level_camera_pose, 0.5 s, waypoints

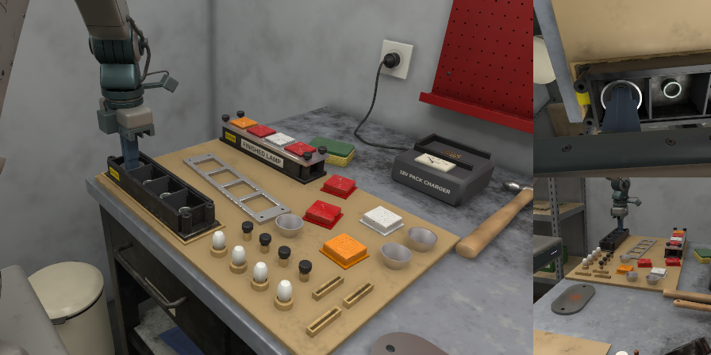R -233 371 710, 1 100 0, 68 0 -73, 0. Base. Camera 415, 2 48 88, 100 -5 0
R442593427501600500568500427000 B500500500

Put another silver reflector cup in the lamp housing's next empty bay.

R442583427501600500568500427003
